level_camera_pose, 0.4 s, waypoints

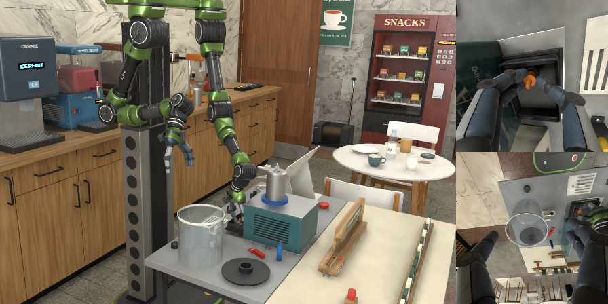R -169 530 1558, 15 98 -9, 52 0 85, 111, tips 0 -65 146, 12 64 147, -12 63 146. L 71 824 1714, 15 98 -14, -69 21 69, 10, tips 0 13 145, 12 -15 146, -12 -13 147. Base. Camera 1623, 1 29 96, 100 -3 0
R458633639515598491552500585111t500500500i500500500m500500500 L518706679515598486431521569010t500500500i500500500m500500500 B500500500

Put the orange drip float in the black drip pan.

R458633640515598491552500585112 L518709679515598486431520569000t500491497i500509497m500508497
